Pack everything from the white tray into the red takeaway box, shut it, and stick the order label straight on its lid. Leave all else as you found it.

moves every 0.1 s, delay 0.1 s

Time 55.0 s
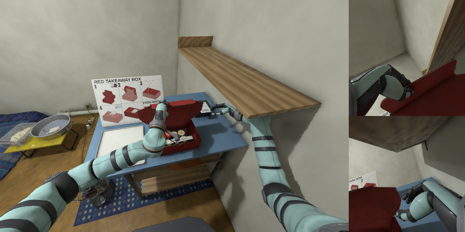C543 R554598368410542511512500599026t513520605i518558606m503558605e590611273 L494580356521537590510591460000t513467604i518457606m506456606e420595274 E489536

L499499498t502489496i499509497m499505498
Lt500501500i500501500m500501500
L499498498i500499500m500499500
L499498497t500501500i500496501m501499500
L499498497t500501500i500497500m501498499
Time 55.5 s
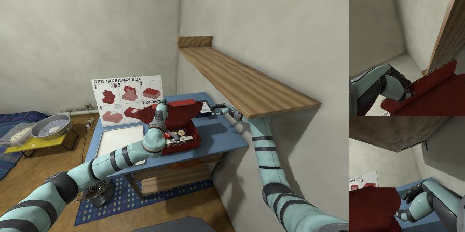C543 R554598368410542511512500599026t513520605i518558606m504558605e590611273 L493580356521537590510591460001t513469604i518456606m506455607e420595274 E489536

L498497496t500502500i500494501m501497500
L497495490t500509500i500490498m500490499
L495492482t500511500i500482497m499489499
L491490476499500498500t500508500i500483495m498491499
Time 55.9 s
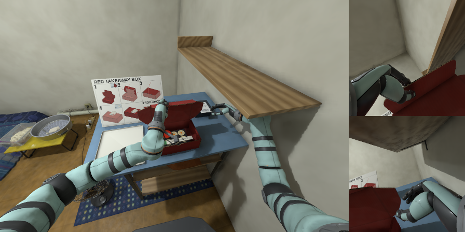C543 R554598368410542511512500599026t513520605i518558606m503558605e590611273 L493579354521537590510591460008t513472604i518452607m507451606e419596273 E489536

L487491474497500496500i500492499m498495500e487506488
L482497481494500492500i500500501m498498500e486506487
L478502489492501488500i500504502e486507485
L476505494491501486500e485507484
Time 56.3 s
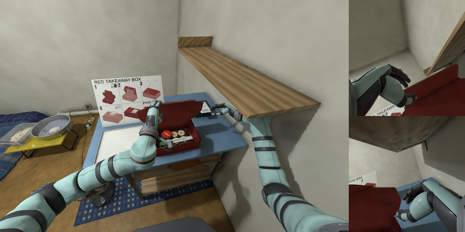C543 R554598368410542511512500599026t513520605i518558606m504558605e590611273 L486577344525541588518587454027t513480604i518439604m504441605e414599268 E489536

L475506495490501486500
L475507494490501486500
L475506493490501486500
L475506494490500486500e484502484
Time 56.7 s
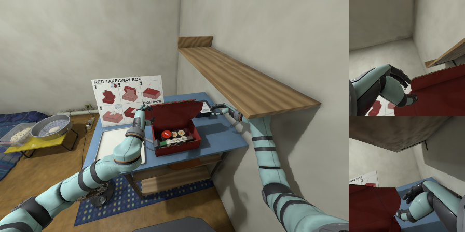C543 R554598368410542511512500599026t513520605i518558606m504558605e590611273 L476581341537548580534573441026t513480604i518441605m504441605e407602260 E489536

L476506494490500486500
L476507495490501487500
L476507494490501487500
L475506494490501486500
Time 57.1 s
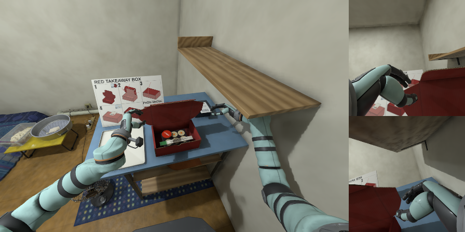C543 R554598368410542511512500599026t513520605i518558606m504558605e590611273 L467584339547550573546557431026t513480604i518441605m504441605e400602252 E489536

L476506495490501486500e481493485
L478508500490501487500e483490489
R499498500 L480509507491501487500e487491493
R497498508 L482510516491500488500e492491501
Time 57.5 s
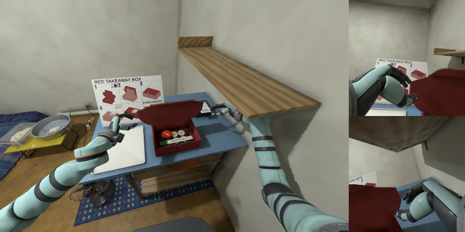C543 R554598369410542511512500599026t513520605i518558606m504558605e590611273 L456588338560549563555532422026t513480604i518441605m504441605e392600245 E489536

R494499516 L484512524491500488500e496490508
R492498523 L486512530492501488500
R492498526 L487512531492501489500
R493498522 L489510527493500491500
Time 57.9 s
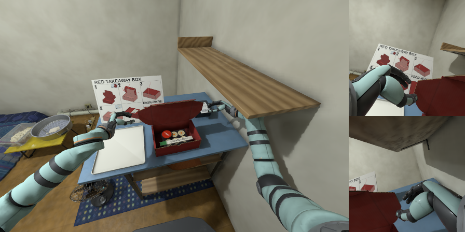C543 R551598377410542511512500599026t513520605i518558606m504558605e587608279 L450594350570545555558510419026t513480604i518441605m504441605e390596248 E489536

R494498516 L492507520495500493500
R497497508 L496503510497500497500
R499497501500500500500
L500498499500500500500
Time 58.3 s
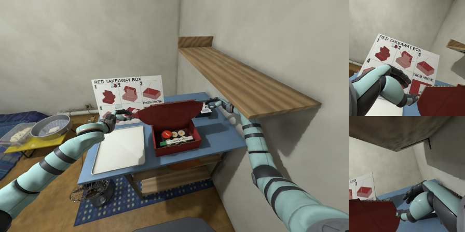C543 R549598383410542511512500599026t513520605i518558606m504558605e584605285 L447597357574542552558499418026t513480604i518441605m504441605e390592252 E489536

hold
L500499499
hold
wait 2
L501499499
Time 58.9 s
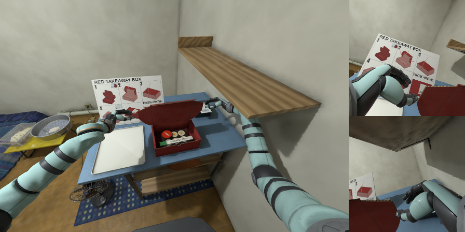C543 R549598383410542511512500599026t513520605i518558606m503558605e584605285 L447597357574542552558500418026t513480604i518441605m504441605e390592253 E489536

hold
hold
hold
R492498497t500502500i500498500m500499500 L507498500t500499500i500502500m500501500
R485498495t500507499i500495499m500498500 L515498502t500495499i499503499m500502499
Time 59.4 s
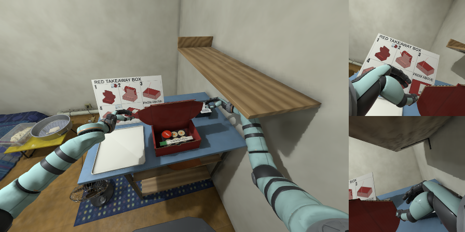C543 R549598383410542511512500599026t513520605i518558606m503558605e584605285 L447598357574542552558500418026t513480604i518441605m504441605e390593253 E489536

R482499495t500503500i500497500m500498500 L518498503t500499500i500501500m500502500
R481498495t500505499i500496499m500498499 L519498504t500498500i500502500
R483498494t500499500i500501500m500498500 L518499503t501490497i500507498m500503499e512503511
R485498494i500501500m500499500 L516499502t500501500i500500501m499500500
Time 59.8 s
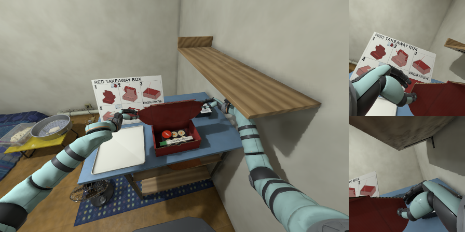C543 R542598381410542511512500599018t513525604i518554605m504556605e582607284 L455597359574542552558500418022t513478604i518443605m504443605e396595257 E489536

R490498496 L509498501t500494499i500503500m500502500
Lt499504502i500498501m500500501
Lt500498500i500503499m500501500
Lt500504501i500498500
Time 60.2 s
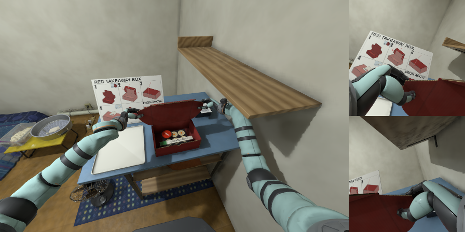C543 R537598380410542511512500599019t513524604i518555605m504555605e580608284 L459597360574542552558500418015t513473603i518446605m504445605e398596259 E489536

hold
hold
Rt500505500i500495500m500495500 Lt500497501i500503501m500504501
Lt500496500
Ri500495500m500495500 Lt500495500i500505500m500505500
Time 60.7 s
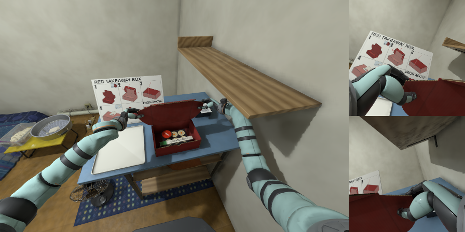C543 R538598380410542511512500599015t513526604i518553605m504553605e580608284 L459597360574542552558500418016t513475605i518446606m503447605e398596259 E489536

Rt500504500i500495500m500495500 Lt500495500i500507500m500506500
Rt500504500i500495500m500495500 Lt500496500i500506500m500506500
Rt500504500i500495500m500495500 Lt500496500i500506500m500506500
Rt500504500i500494500m500494500 Lt500495500i500506499m500506499
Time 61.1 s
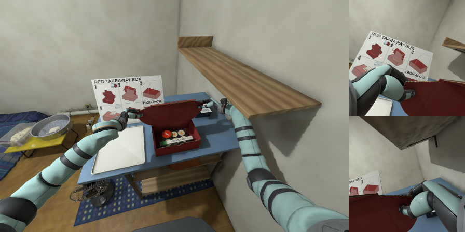C543 R538598380410542511512500599004t513530604i518547606m504547606e580608284 L459597360574542552558500418004t513470605i518453606m503453606e398596259 E489536

Rt500501500i500498500m500499500 Lt500496499m500503499
Rt501509496i499494497m500497497 Lt501487495i499508496m500505497
Rt502518492i499490494m500494496 Lt503479490i499512493m501508495
Rt503523489i499487493m500492495 L500499499t503477489i498514493m501509495
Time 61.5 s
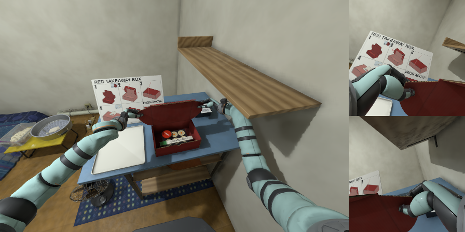C543 R537598380410542511512500599000t513532604i517543605m503546605e580608284 L459597360574542552558500418000t513468604i518457605m503455606e398596259 E489536

Lt503477489m501510495
R501498497500501500500m501492496 L500498497500499500500
R501499494500503500500i500487494 L502498494500497500500
R501499491500505500500 L503498493500496500500i496514493
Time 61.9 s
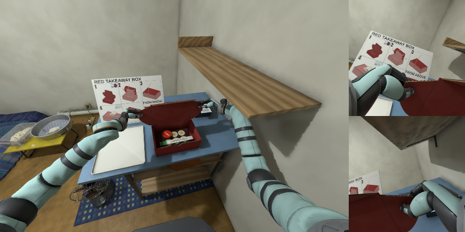C543 R537598380410542511512500599000t512534603i516543604m503546605e580608283 L459597360574542552558499419000t513467604i520458605m505455606e399596259 E489536

R501499491500506500500 L503498492501496500500
R500499492500505500500e494507492 L503499493501495500500
R499499492500505500500 L504499494500495500500
R498499493500505500500 L504499495500496500500
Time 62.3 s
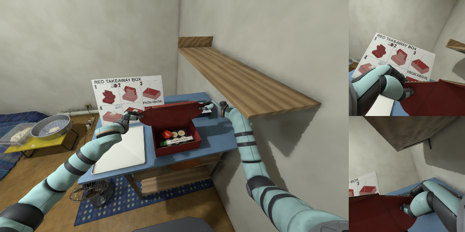C543 R538598377411542518520500598000t512534603i517543605m503546605e579611279 L460597357570542558563500423000t512466604i517458605m505455606e402601257 E489536

R497499493500505500500t504520491m501490495 L504499496500496500500t506478490
R496498493500505500500 L505499496500496500500
R496498492500505500500 L506499495500496500500
R495499492500505500500 L506499495500495500500
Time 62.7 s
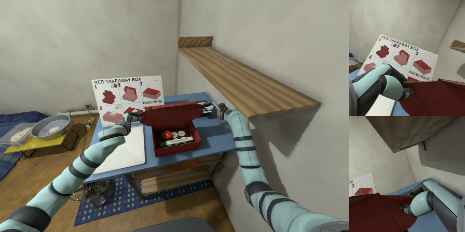C543 R538598375413542526528500596000t511535603i517543605m504547605e577614275 L461597356566542562568500427000t511466604i516457605m505455606e405604256 E489536

R494499492500505500500 L506499495500495499500
R493499492500504500500 L507499496500496499500
R493499493500504501500 L507499496500496500500
R493499493500505501500t504518492i500485492m500489494 L507499496500496500500
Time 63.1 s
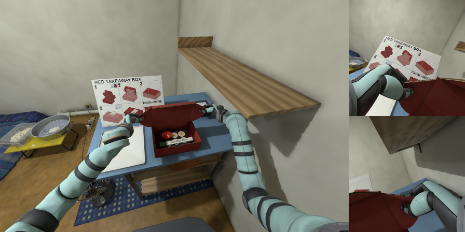C543 R538598372416543533536500593000t511535603i517544605m504547605e575617272 L462597354561542567574500432000t511466604i516457605m505455606e410607255 E489536

R493500493500505500500 L508499496500496499500e509504502
R492500493500504500500 L508500496500496499500e509504502
R493500493500504501500t504519491i500485493m501492496e493504494 L507500497500496500500e512505501
R493501494500505501500e496503494 L507500497500496500500
